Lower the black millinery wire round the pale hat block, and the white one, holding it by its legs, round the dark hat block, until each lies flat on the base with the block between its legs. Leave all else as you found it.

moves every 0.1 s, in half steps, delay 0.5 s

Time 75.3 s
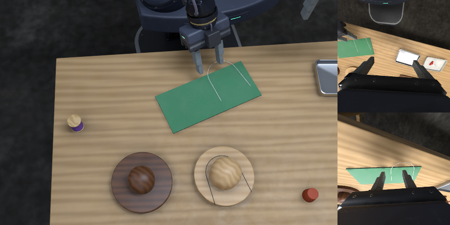C567 R533707371520590462588500548048e466612429 L592662380500600500597500523110e608611456

R489502519
R487502523
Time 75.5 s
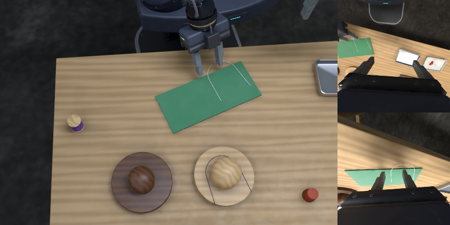C567 R533711371520591463588500548048e467613426 L592662380500600500597500523110e608611456

R487502525
R487502525
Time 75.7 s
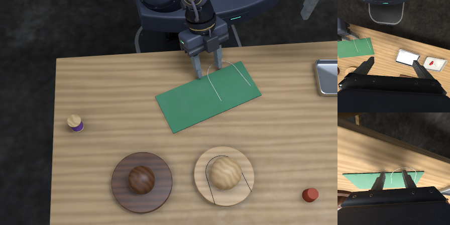C567 R532714372520591463588500548048e468613425 L592662380500600500597500523110e608611456

R487502525502500502500
R487502523
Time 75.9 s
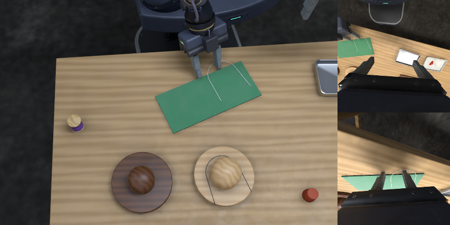C567 R532714372521590462588500548048e467613426 L592662380500600500597500523110e608611456

R489502521
R491502518
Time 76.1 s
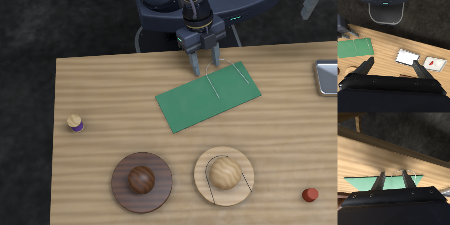C567 R531714374521590462588500548048e466612428 L592662380500600500597500523110e608611456

R493502514
R494502508
